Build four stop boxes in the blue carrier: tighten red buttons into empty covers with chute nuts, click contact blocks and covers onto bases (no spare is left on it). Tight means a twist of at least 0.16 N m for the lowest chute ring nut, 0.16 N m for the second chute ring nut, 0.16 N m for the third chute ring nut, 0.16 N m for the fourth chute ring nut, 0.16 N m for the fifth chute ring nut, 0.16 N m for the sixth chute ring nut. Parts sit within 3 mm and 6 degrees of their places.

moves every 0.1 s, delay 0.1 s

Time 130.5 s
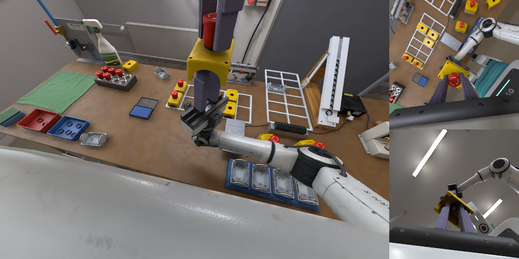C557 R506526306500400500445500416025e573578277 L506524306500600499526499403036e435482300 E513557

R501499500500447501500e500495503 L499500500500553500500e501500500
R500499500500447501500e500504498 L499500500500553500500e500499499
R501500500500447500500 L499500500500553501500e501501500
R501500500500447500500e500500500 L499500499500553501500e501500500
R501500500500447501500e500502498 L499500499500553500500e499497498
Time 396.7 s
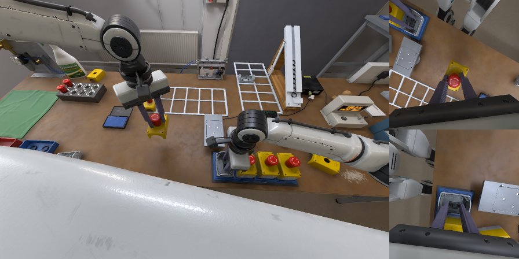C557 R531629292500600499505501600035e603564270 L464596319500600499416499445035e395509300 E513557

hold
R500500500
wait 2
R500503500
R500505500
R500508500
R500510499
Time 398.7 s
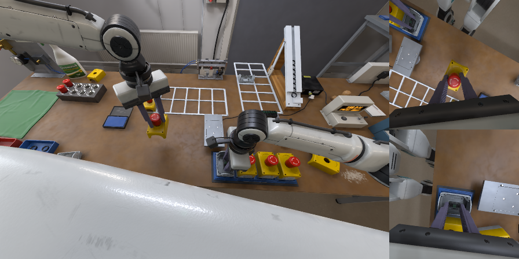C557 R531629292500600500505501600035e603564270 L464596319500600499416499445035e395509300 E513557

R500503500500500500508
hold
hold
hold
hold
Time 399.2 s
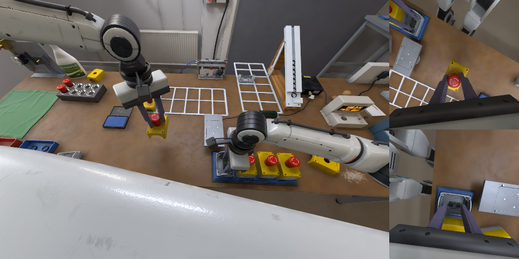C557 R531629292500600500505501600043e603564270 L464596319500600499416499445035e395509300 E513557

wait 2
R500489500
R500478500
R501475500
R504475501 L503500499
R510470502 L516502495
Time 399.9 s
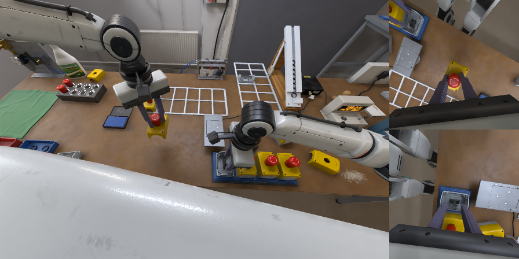C557 R531619292500600500505500600043e604559271 L465596319500600499416499445035e395509301 E513557

R518465504 L530505490
R528463506 L542507486
R537464507 L548507483e547494520
R545472507 L550507480e550494517
R550480506 L549507479500501499500e550498514
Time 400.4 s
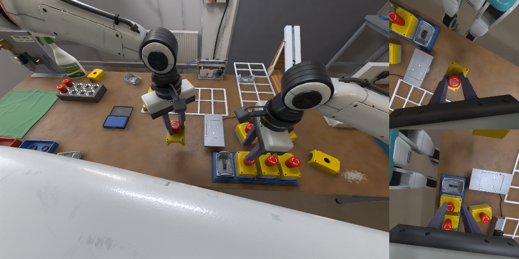C557 R549600295499600500505500600043e615548264 L488599311499600499416499445035e418506311 E513557

R552483505 L549507477e551501511
R553483504 L548507477e551502507
R553484502 L547507476e551503503
R552486500 L546507474e551505499
R552495499 L546507472e550506496
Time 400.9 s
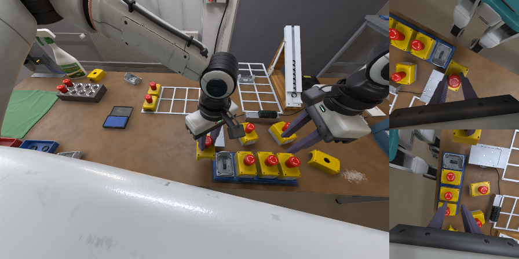C557 R578591297499600500505500600043e629541244 L514603298499600499416499446035e447508314 E513557

R550506498 L544507472e547507493
R540515498 L537505476500501499500e540506491
R528518497 L527504481
R514512499 L514502490
R504504500
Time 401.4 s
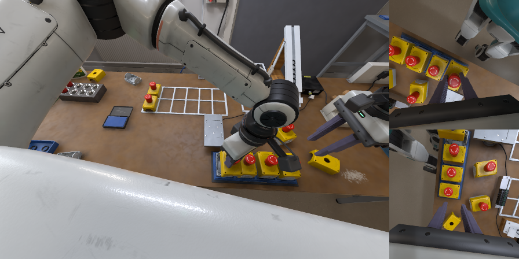C557 R597597296499600499504501600043e632540231 L532606287500600499415499447035e466511310 E513557

hold
L500500500
hold
hold
hold
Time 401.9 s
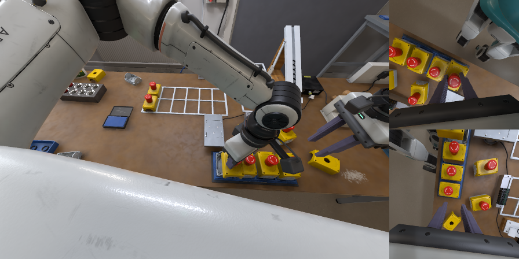C557 R597597296500600499505501600043e633541231 L532606286500600499415500447035e466511310 E513557

L496503509
L492508516501500500500
L494514513
L497519505
L499519501
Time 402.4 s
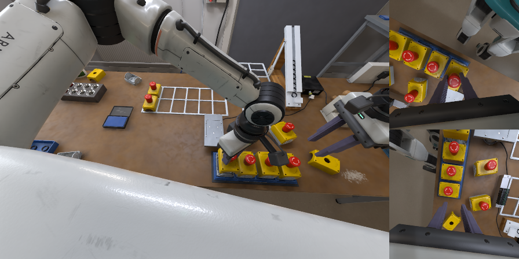C557 R597597296500600500505500600043e633541231 L530612291500600499415500447035e464514312 E513557

L500516500
L500512500e505504499
L500509501
L500505500
hold
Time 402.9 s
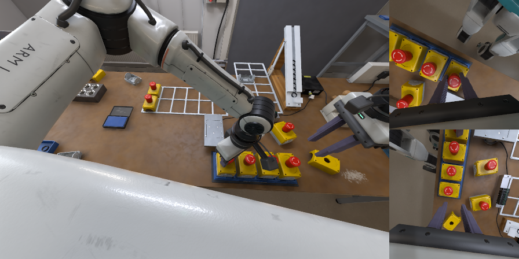C557 R597597296500600500505500600043e633541231 L530618291500600500415500447035e466517312 E513557

hold
L500501500500501500510
L500501500500500500509
hold
hold
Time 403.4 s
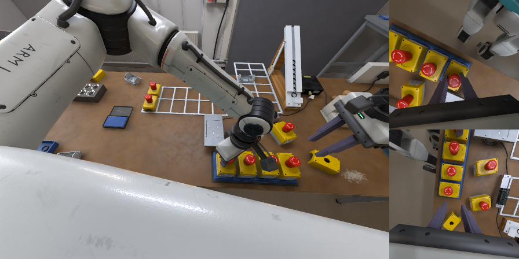C557 R597597296500600500505500600043e633541231 L530619291500600500415500447045e466517312 E513557

hold
hold
L500501500
L500505500
L500507500
L500507500
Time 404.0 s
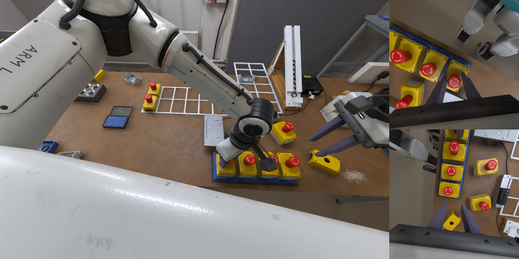C557 R597597296500600500505500600043e633541231 L530620291500600500415500447044e466518312 E513557

L500511500
L500514500
L500514500
hold
L500509500
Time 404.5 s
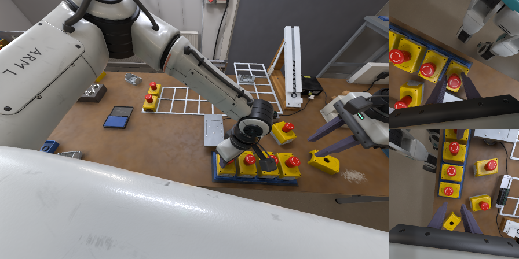C557 R597597296500600500505500600043e633541231 L530620292500600500415500447044e467519313 E513557

L500500500
L500496500500501500481
L500496500
hold
hold
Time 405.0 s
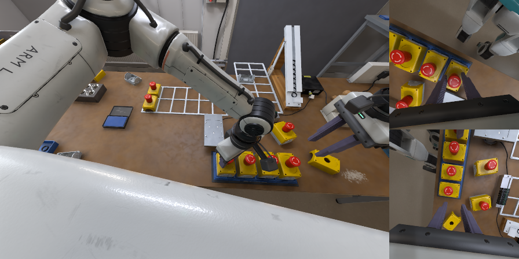C557 R597597296500600500505500600043e633540231 L529619291500600500415500447036e466518312 E513557

hold
hold
L500496500
L500491500
L500490500
hold
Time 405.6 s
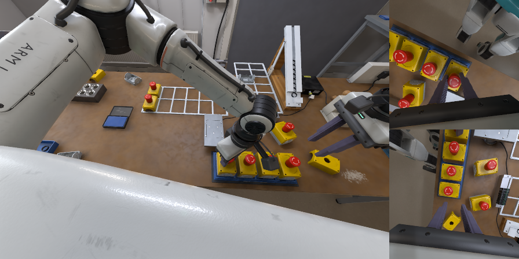C557 R597597296500600500505500600043e633541231 L530616291500600500415500447035e465516312 E513557

L500499500
hold
hold
L500504500e502499499
L500508500
L500507500
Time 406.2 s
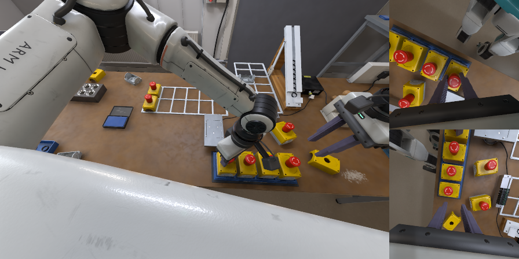C557 R597597296500600499505501600043e633540231 L529618291500600500415500447035e466516312 E513557

L500504500500500500510
L500502500500500500509
hold
hold
hold
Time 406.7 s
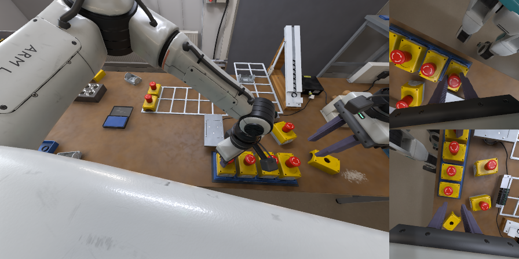C557 R597597296500600500505500600043e633541231 L530619291500600500415500447045e466517312 E513557

hold
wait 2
L500489500
L500478500
L500475501
L499475501
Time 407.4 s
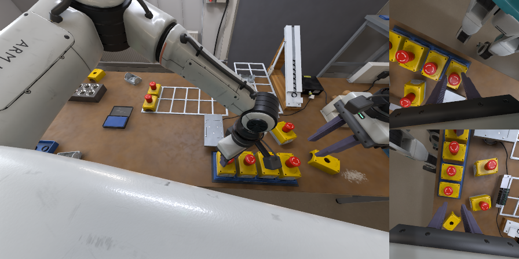C557 R597597296500600500505500600043e633541231 L530612292500600500415500447044e464513312 E513557

L495475501e492484498
L490475502500500500526e486482499
L478473505e473482501
L467472508e462483502
L466475508e462486501
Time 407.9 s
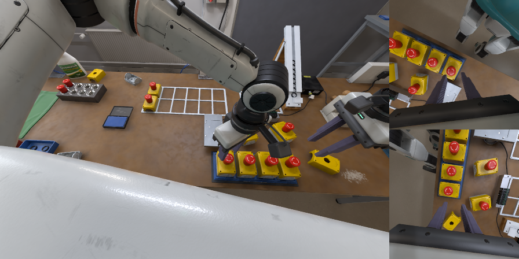C557 R597597296500600499505501600043e632541231 L522598293500600501415501447044e451504312 E513557

L472481506e469489500
L484490503
hold
L500500500
hold
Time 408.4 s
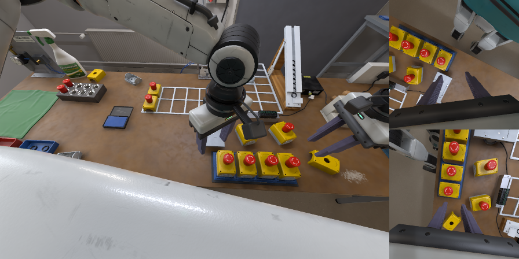C557 R597597296500600500505500600043e633541231 L512591295500600500415500447070e443501312 E513557

hold
hold
hold
hold
hold
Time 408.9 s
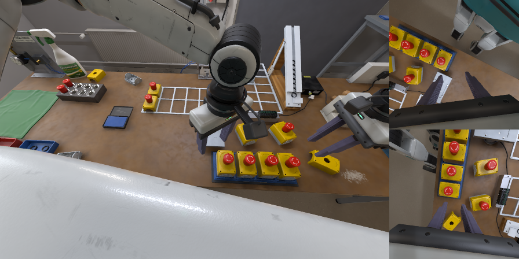C557 R597597296500600499505501600043e633541231 L512591295500600500415500447070e443501312 E513557

hold
hold
hold
hold
hold
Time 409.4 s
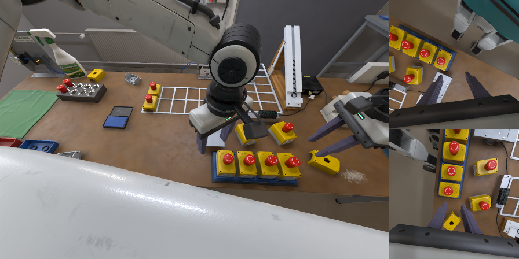C557 R597597296500600500505500600043e633541231 L512591295500600500415500447070e443501312 E513557

done
